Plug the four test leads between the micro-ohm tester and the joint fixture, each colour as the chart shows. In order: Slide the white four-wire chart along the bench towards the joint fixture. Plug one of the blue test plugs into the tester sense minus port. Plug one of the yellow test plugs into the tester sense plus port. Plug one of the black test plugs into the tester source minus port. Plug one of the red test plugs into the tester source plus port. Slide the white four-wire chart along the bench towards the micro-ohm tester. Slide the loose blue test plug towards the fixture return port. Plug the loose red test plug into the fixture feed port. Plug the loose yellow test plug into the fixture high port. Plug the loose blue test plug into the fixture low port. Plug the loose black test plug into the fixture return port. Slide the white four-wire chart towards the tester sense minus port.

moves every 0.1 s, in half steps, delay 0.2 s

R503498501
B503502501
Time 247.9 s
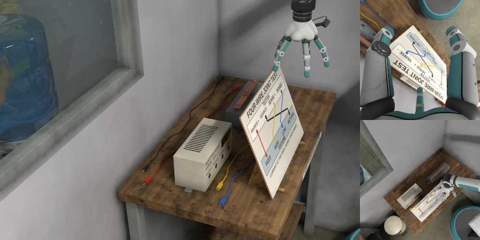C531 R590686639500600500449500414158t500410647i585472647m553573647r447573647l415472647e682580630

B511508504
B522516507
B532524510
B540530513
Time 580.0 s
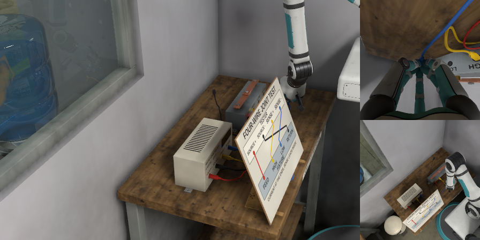C531 R595751696496579561426457551004t500489647i516502648m505507645r493508646l490496646e591600662

R491494504494468500500
R490494506494468502500
R488494507495468504500
R488496507497468503500
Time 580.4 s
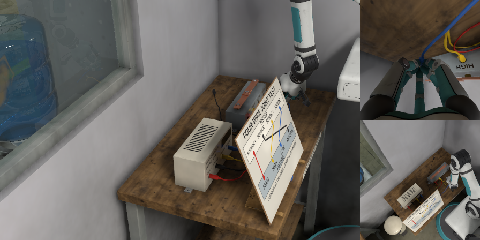C531 R592750696482582554415459534004t500489647i515502648m505507645r493508646l490496646e598597667

R488498509499468503500t500507496i485498493m497495497r506493495l509504495
R487498510500468504500t500506497i486498494m498496497r506494496l508503496
R487498510500468504500
R487498510500468504500i486498493
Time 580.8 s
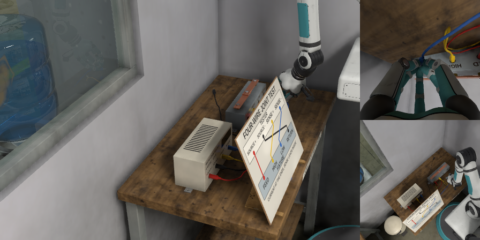C531 R588749698467583545410458511004t500489647i515502648m505507645r493508646l490496646e606596675

R487500510500468504500
R485500510501468504500
R485500510503470503500
R488500509503472503500
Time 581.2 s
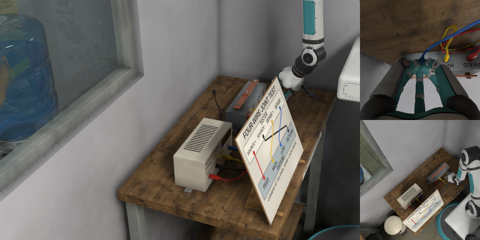C531 R585749699456582537411456492004t500489647i515502648m505507644r493508646l490496647e611596679

R490500508503476503500
R492500507503480503500
R493500505503484501500
R497498503503490501500
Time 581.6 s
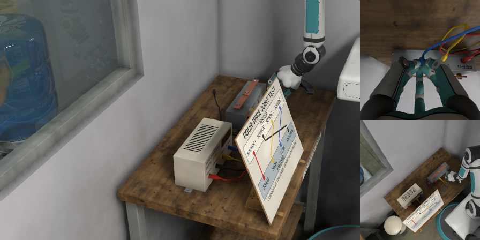C531 R582749701448580529415455473004t500489647i515502648m505507644r493508646l490496647e615597682

R500498500501494502500
hold
hold
hold
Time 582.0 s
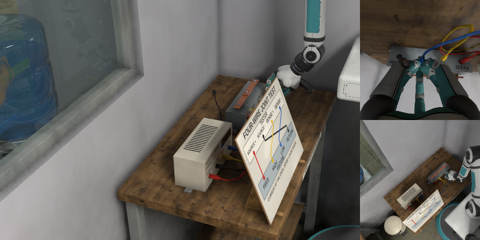C531 R580750702445579525418454465004t500489647i515502648m505507644r493508646l490496647e617598684

hold
hold
hold
hold
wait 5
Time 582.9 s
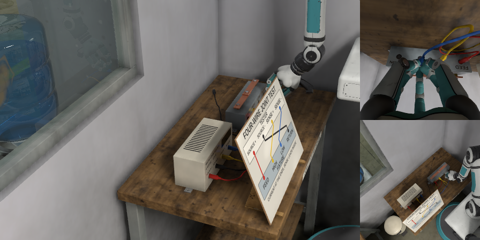C531 R580750702445579525418454465004t500489647i515502648m505507644r493508646l490496647e617598684

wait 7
R498510501503496497500
R494522500505492496500
R490528502507490495500
R488528503507490497500
R489520504507490497500
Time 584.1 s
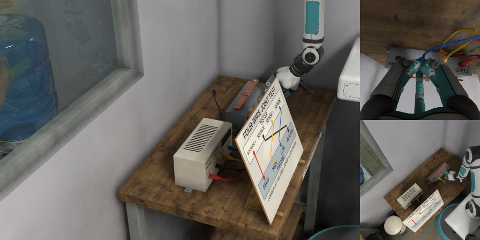C531 R579752702445580525419456461004t500489647i515502648m505507644r493508646l490496647e615600685

R491510504506494498500
R494502502
hold
R502498499500498500500
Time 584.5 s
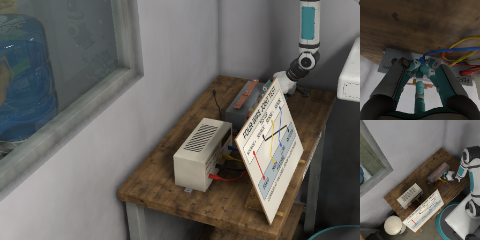C531 R577757704446580525421460454004t500489647i515502648m505507644r493508646l490496647e612605686

hold
hold
hold
hold
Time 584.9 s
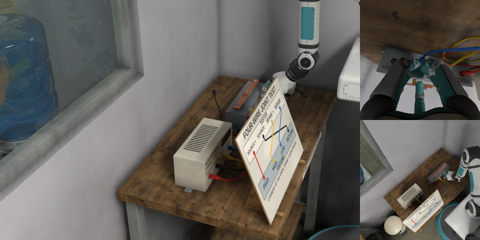C531 R576757704445580525421461453004t500489647i515502648m505507644r493508646l490496647e612605686

hold
hold
hold
hold
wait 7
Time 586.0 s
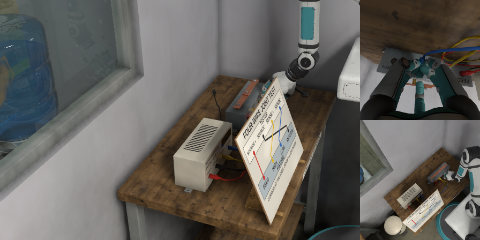C531 R577757704445580525421461453004t500489647i515502648m505507644r493508646l490496647e612605686

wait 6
R499496498503498501500
R497496499504496500500
R496498500
R496498501
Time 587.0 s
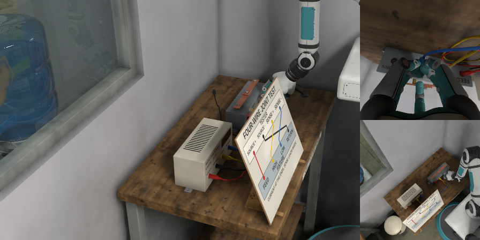C531 R576757704445580525421461453004t500489647i515502648m505507644r493508646l490496647e612605686

R496498501
R496498501
hold
R498498501
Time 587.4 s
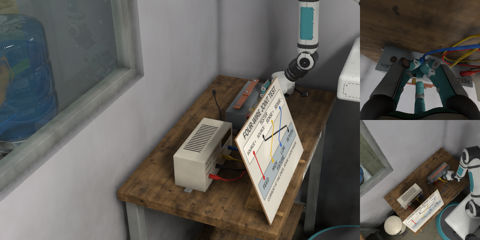C531 R575757704445579526422461451004t500489647i515502648m505507644r493508646l490496647e612605686

hold
R496498501
Rt500508496i484498493m497495497r507493494l510504494
Rt500509495i482499491m496493495r508491493l511505493
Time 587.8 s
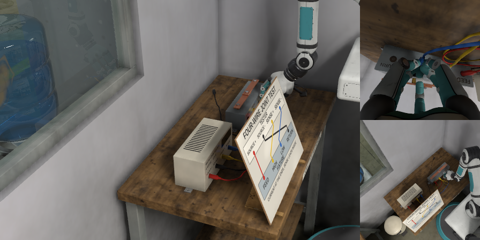C531 R575757704445580526422461451004t500489647i515502648m505507644r493508646l490496647e611605685

Rt500510494i481500490m494492494r509490492l513505491
Rt500512493i479500488m493491493r510488490l515506490
Rt500513492i477500487m493489492r511487489l516506489
Ri476501486m492489491l516506489
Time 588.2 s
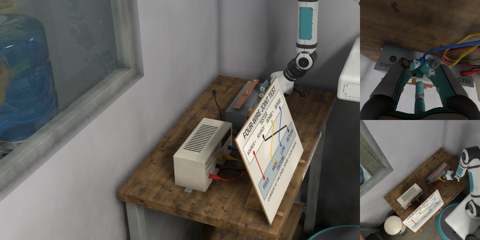C531 R574757704445580526422462451003t500489647i515502648m504506644r493507646l491496646e611605685

Rr511487489
R500498500501498497500
hold
Rt500499500i495494499m504504503r501502501l499501501
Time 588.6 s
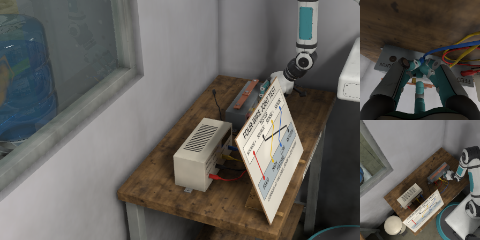C531 R574757704445580525422462451002t500489647i515502648m504506644r493507646l491496646e611605685

R501498502r503499501l502502501
R499498503r503498501l504502501
R498498501r505494501l507503501
R496498501t500505498i490499496m498498499r506492498l509504498
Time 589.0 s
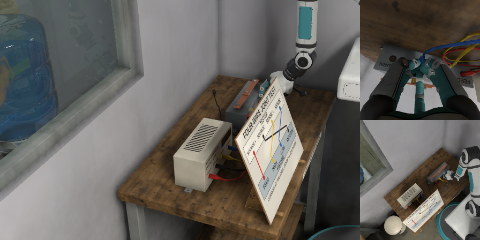C531 R574757704446580525421463451007t500487647i516500649m505507645r493509648l489496648e611605685

R494498502t500510495i483502491m493492494r508489490l512505490
R494498502t500515491i476504486m489486489r511484484l518507484
R495498504t500516491i476504485m489486489r511484484l518508484
Rl517507486
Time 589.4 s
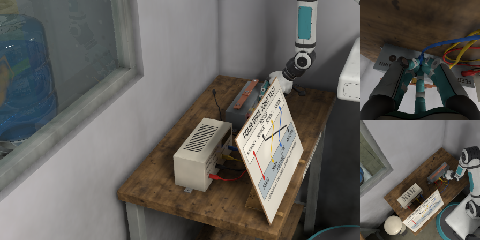C531 R574757704446580525421463451006t500486648i516499649m507508646r496507649l493496649e610605684

Rm491489491r511485487l516507487
Rt500514492l516507488
hold
hold
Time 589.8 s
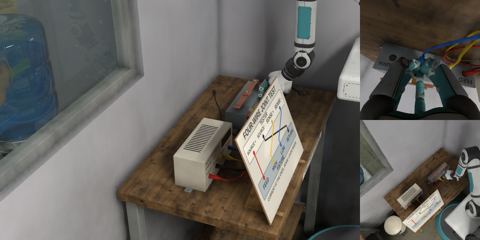C531 R573757705446580525421463451003t500488647i515501648m505505644r495507647l494496646e610605684

Rt500512493i478503487m493491493r510486488l515506489
R502498499t500505495i487500491m498499497r504494493l505503494
Rt500494499i501496497m505509502r496506498l492499499
Rt500490500i507494498m509513503r492511500l486496500
R500496500t500491501i507494500l487497502
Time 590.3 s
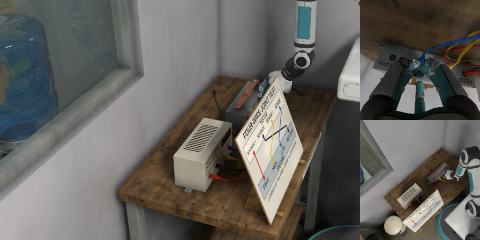C531 R573757705446580525421463451004t500487646i515501648m505505643r494507646l492496645e610605684

R498494501t500494501i505495501m505508503r491512504
R496494500i503495501r491513505
R496494500500502500500i502495500r490513505
R503494497497508510500r489514506l499500500
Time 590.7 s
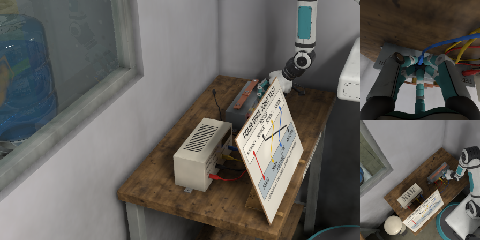C531 R573756705446580525422463451022t500478647i522496646m513517646r492511643l480493646e610604684

R512496493494514517500i500497500r488515507
R520502492491518521500r489513506
R523510493492518523500i499500500r491510505
R517520495492518523500i499502500
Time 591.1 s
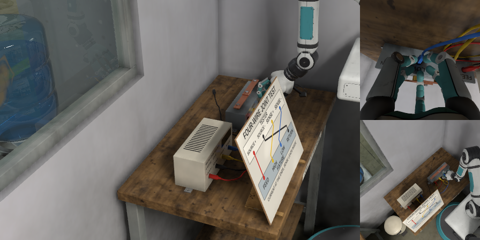C531 R574755704442577527421457456029t500477647i523491646m513518647r488518645l479493647e612605686

R510524498493516520500t500502500m499498500r500499500l502501500
R504516500t500505500i496502500m497496500r507491497l505502500
R502506499t500505500i495502500m497495500r508489497
Rt500505500m497495500r507491498l505502500
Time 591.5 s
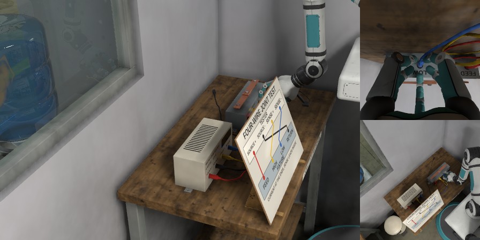C531 R577759703434568531425441470035t500478647i522493647m513518647r480526650l479493647e615615692

R503502497t500505500i495502500m496495500r505494499l506502500
R505502496t500505500i495502500m496495500r504495500l506502500
R506502498t500505500i495502500m496495500r504495500l506502500
R504502499t500505500i494502499m499499499r504495499l506502499
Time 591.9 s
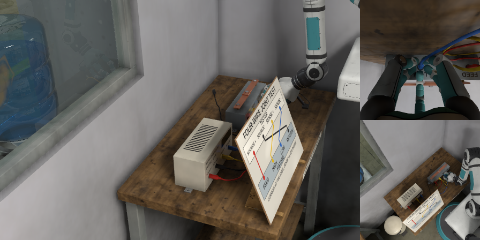C531 R577760703434568531425441470019t500484647i518494647m510513647r488517647l484495647e614616693

R504502499t500500499i499500499r501498499l506502499
Rt500507496i490503495m493490494r507491495l509503495
Rt500517490i477507485m485478484r515480485l523507484
R500500500l522506484
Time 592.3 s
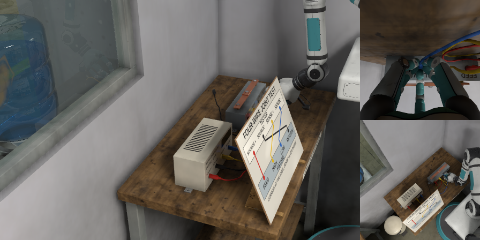C531 R578760703434568531425441470015t500486647i515496648m508512648r490514648l489497648e615617693

R498498501t500515491m486480485l521506485
R493498503t500515491m486479484r514480485l521506485
R489498504t500516490i477506485m485478483r514480485l522507484
Rt500517489i476506484m484478482r514481484l523507483
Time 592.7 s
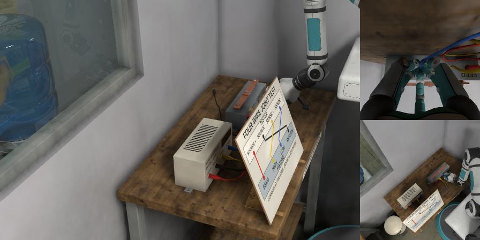C531 R578760703433568531426441469010t500489646i514497647m507510647r491512647l491497647e615616693

R493502505t500518489i475506483m483478481r514481484l523508482
Rt500519488i474507482m483477480r515480483l524509481
Rt500520487i473507481m482476479r515480483l525509480
Ri472507480m481476478r515479482l526509479
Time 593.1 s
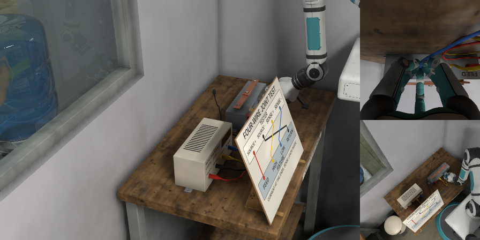C531 R577759703433568531425441470008t500488647i514497647m507509647r493510645l492496646e614616692

R490502506t500521486i471507479m481475477r516478481l527510478
R484502508t500522485i470508478m480474476r516478480l528510477
R480504510i469508477m480474475r517477479l528511476
R480504510t500524484i468508475m479473474r517477478l529511475
R479504512t500525483m479473473r518476478l530512474
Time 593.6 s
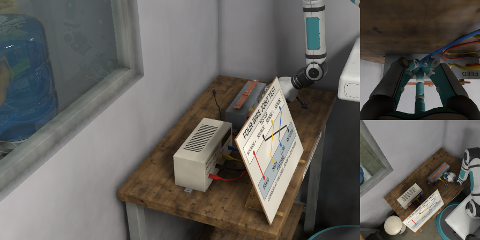C531 R577759703434568531425441470007t500488647i514498647m507508647r493509645l492496646e614615692

R477504513t500525482i467509473m478472471r518476476l531512472
R475504512t500526481i466509472r518475475
R480504508500500500500t500527481i465510471m477471469r518475475l532513470
R478504511
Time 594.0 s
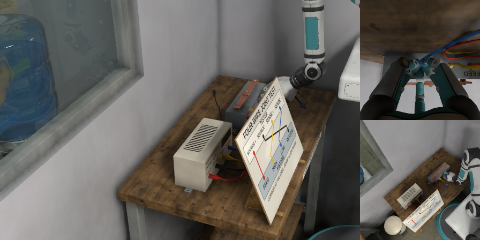C531 R575759704434568531425441470006t500488647i513497647m507507647r494508644l492496646e613615692

R477502511
R475502514
hold
R474504517
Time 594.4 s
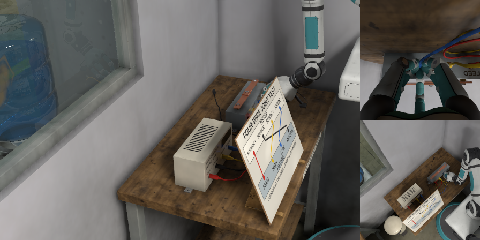C531 R575759704434569531425441470005t500487647i513497646m507507646r494507644l493495646e613615691

R474506517
R474506515
R474508515
hold
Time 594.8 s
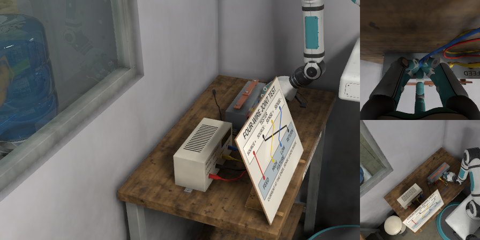C531 R575759704434569530425441471005t500487647i513497646m507507646r494507644l493495646e613615691

hold
R484502508
R493498505
R499498503
R502500499t500526481i466509472m478472470r517477477l531513471
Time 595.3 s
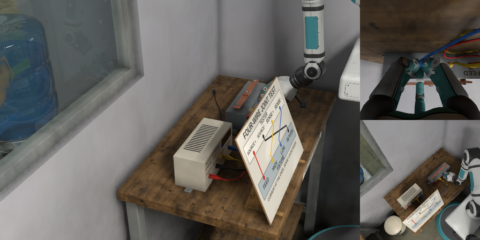C531 R575759704434568531425441470005t500487647i513497646m507507647r495507643l493496646e613614691

R506500498t500517487i476506481m484481480r511485485l521509481
R506500498t500498496i497499494m498500494r499502498l499501495
R507500497t500486500i512494500m509514500r489515503l482496501
R509498495t500483501i515492501m510516501r487517504l479495502
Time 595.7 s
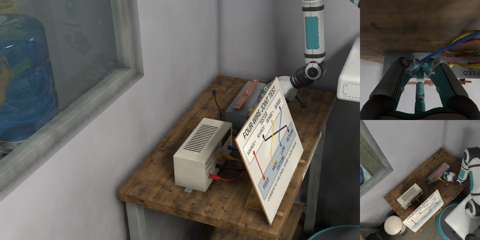C531 R576759704433568531426441470006t500488646i513498646m507508647r495508643l492496646e614615692

R507494495t500484502i516492503m510515502r490513504l483495503
R504494499t500493501i508497501m505507501l492497501
R504494499t500499500i502500500
R504492499i499501500
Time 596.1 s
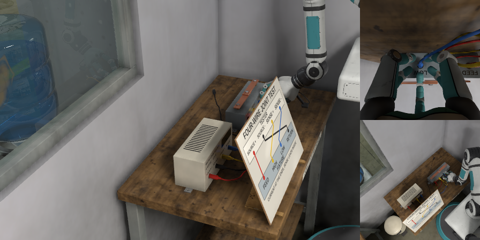C531 R577758703434568531425441470041t500470646i528491646m516523646r484523646l473492647e614615692

R504486499
R505478496t500501500
R507470495503504497500
R504460500506510493500
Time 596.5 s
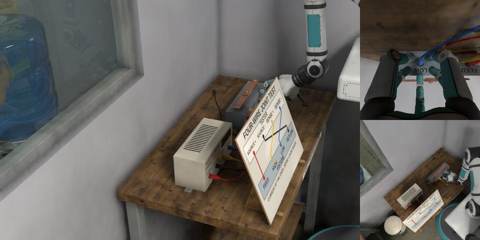C531 R577756703434568531425441470043t500470646i528491647m517524647r483523647l472491647e615613692

R498448507512512491500
R492438514516514492500
R480430527518518491500
R468428540520524492500
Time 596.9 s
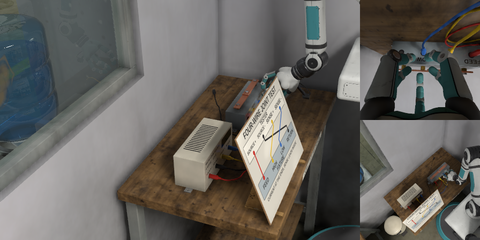C531 R578747705440569539420447472042t500471646i528491647m517524647r483523647l472491647e614603686

R452436553522526496500
R440448560521528498500
R430460564518530502500
R428468563514532503500
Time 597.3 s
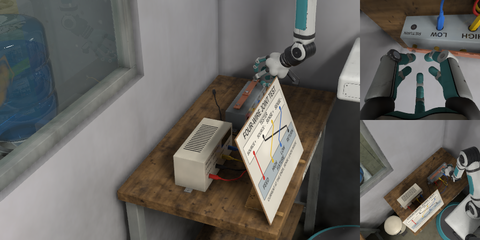C531 R570732715452565559414454479042t500471646i528491647m517524647r483523647l472491647e608591672

R428478563509534507500
R429488560506534509500
R434502556502534510500
R436514551498534511500
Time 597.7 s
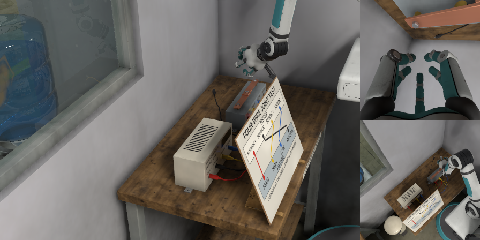C531 R555726729466557574412452496042t500471646i528491647m517524647r483523647l472491647e600592665

R440524545494532513500
R445532541493532516500
R448540537491530516500
R450544537489528517500
